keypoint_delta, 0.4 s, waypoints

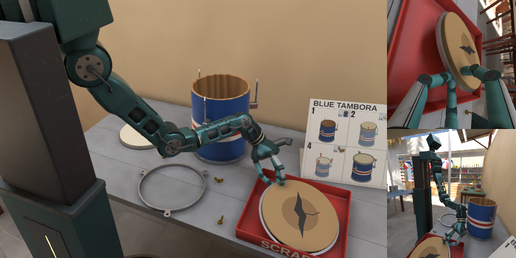R 252 751 781, 29 66 -69, -66 -38 -65, 11, tips 0 -6 151, 26 15 150, -5 3 152. Base. Camera 831, -2 55 83, 100 4 0

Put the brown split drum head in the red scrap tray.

R496546507505500500496494493t500521486i470482486m527484476 B500500500
